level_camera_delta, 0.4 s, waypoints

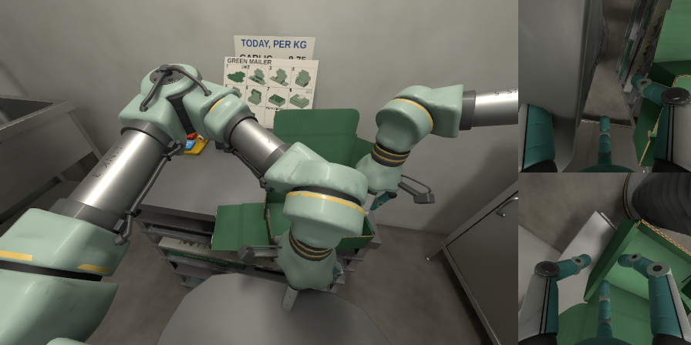R 251 382 304, 0 100 0, -100 0 -2, 46, tips 0 -31 146, 27 16 146, -27 15 146. L 70 398 137, 0 100 0, -52 0 85, 87, tips 0 51 147, 44 -26 147, -44 -26 147. Base. Head 11 41. Camera 1304, 0 66 75, 100 0 0

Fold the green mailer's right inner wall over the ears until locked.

R510487503500500500500t500499500i500500500m500500500 L500500500500500500501t500500499i501500500m500500500 B500500500
